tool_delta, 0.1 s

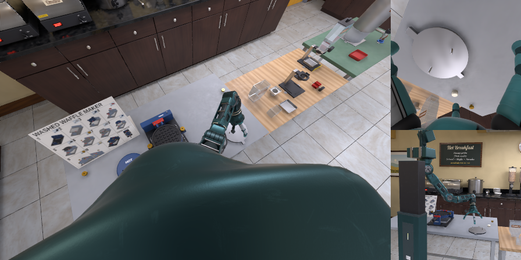R 232 755 393, 3 100 7, -71 -3 71, 148, tips 0 -108 135, 94 54 138, -95 55 137. Base. Camera 852, 0 90 43, 100 0 0

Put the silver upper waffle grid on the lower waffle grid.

R491498499501496544500t500499501i500500500m500500500 B500500500
